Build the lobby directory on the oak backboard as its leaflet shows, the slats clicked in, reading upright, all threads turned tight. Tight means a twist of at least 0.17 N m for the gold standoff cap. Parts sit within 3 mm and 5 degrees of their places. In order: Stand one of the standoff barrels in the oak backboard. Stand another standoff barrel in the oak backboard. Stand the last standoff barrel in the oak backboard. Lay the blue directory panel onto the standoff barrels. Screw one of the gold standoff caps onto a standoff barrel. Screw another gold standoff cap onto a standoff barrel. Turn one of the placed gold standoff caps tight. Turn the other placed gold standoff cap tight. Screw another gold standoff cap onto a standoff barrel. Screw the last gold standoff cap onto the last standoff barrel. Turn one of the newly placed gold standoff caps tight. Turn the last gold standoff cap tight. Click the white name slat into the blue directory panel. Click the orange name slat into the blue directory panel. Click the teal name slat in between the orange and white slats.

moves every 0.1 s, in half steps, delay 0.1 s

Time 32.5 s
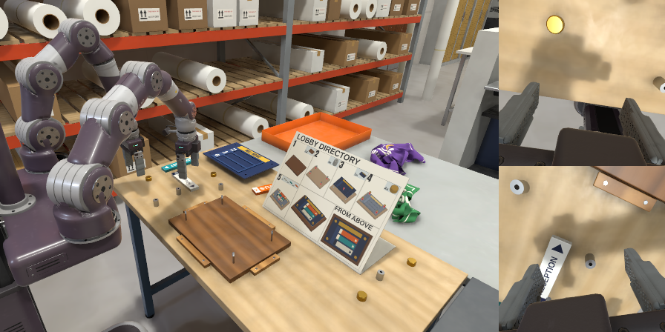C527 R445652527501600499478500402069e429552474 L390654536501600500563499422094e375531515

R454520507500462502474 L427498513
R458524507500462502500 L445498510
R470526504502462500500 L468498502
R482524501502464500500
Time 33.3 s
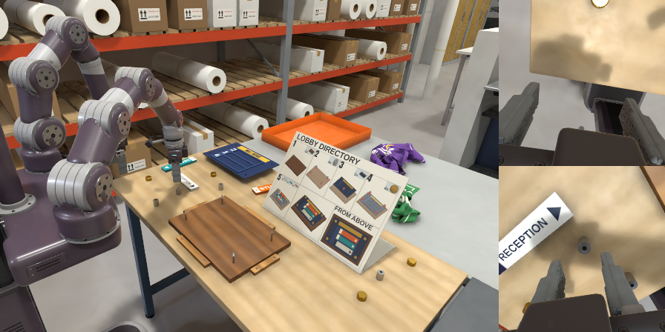C527 R435659530500600500518500402043e424557478 L378654538500600500563500422094e368530517

hold
R502532494
R503564490 L500498498
R503566492
R502552496
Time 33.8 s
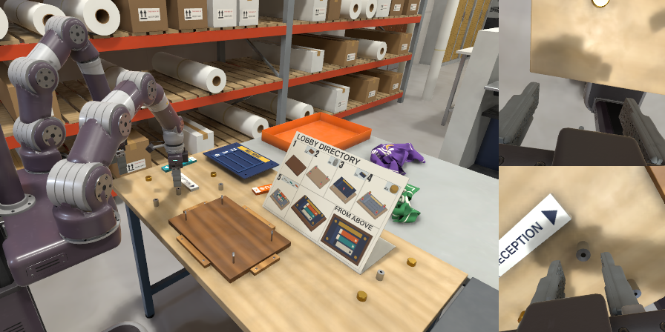C527 R435668529500600499518499402043e425563480 L378654538500600500563500422094e368530517

R500534498
R500518496
R500508496
hold
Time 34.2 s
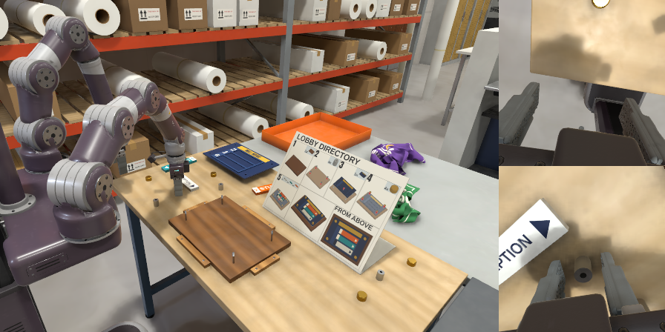C527 R436675528500600499518500402043e426567482 L378654538500600500563500422094e368530517

hold
R498498498500498500460
R498498498500498500460
R500498498502500500462
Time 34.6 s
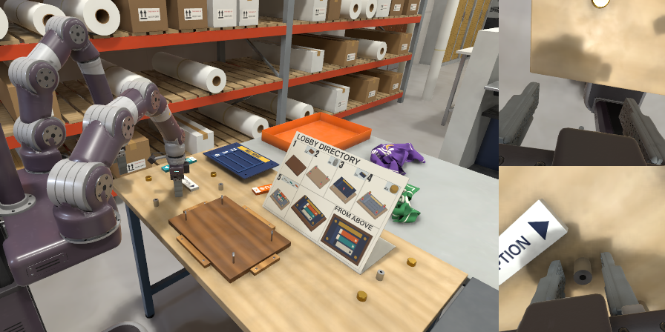C527 R435675528500600499519500402023e425567482 L378654538500600500563500422094e368530517

hold
hold
hold
R500472496
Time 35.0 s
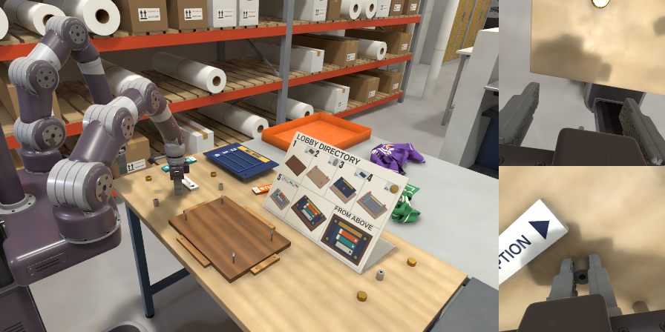C527 R435675529500600500519500402018e426567482 L378654538500600500563500422094e368530517

R500442496
R503418490
R509410479 L504498494500500500460
R525428454498500500500 L523498480500500500460
